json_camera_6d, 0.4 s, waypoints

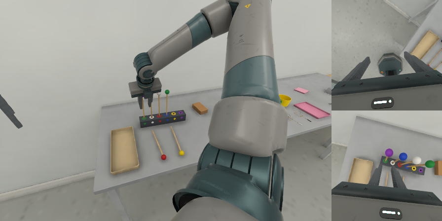R -104 -27 710, -13 49 86, 93 -23 27, 34. L -448 69 338, 0 80 60, 56 -49 66, 128. Camera 581, 0 -80 -60
{"right": {"position": [-0.104, -0.027, 0.710], "rotation": [-0.333, -0.841, 0.426, 0.933, -0.231, 0.275], "gripper": 0.034}, "left": {"position": [-0.448, 0.069, 0.338], "rotation": [-0.826, -0.339, 0.450, 0.563, -0.495, 0.662], "gripper": 0.128}}

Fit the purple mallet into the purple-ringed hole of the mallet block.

{"right": {"position": [-0.117, 0.003, 0.738], "rotation": [-0.215, -0.903, 0.373, 0.969, -0.148, 0.200], "gripper": 0.034}, "left": {"position": [-0.447, 0.068, 0.339], "rotation": [-0.826, -0.339, 0.450, 0.563, -0.496, 0.661], "gripper": 0.128}}
